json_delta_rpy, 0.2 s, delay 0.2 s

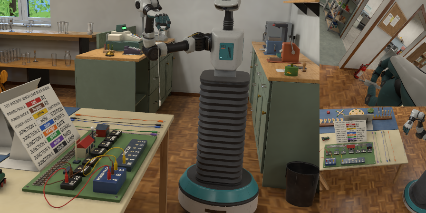R 465 -329 1270, 24 33 -92, 56 72 40, 0, tips 19 35 106, 20 56 109, 7 45 63, -10 43 56, -22 42 51. Base. Camera 2507 50 1416, -95 -18 -26, -20 98 2

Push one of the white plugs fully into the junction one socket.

{"arm": {"position": {"x": -1.6, "y": -0.1, "z": 0.6}, "index": {"index_x": 0.2, "index_y": -1.4, "index_z": -1.9}}, "base": {"forward": 44.6, "left": -0.1, "turn_left": 0.1}}
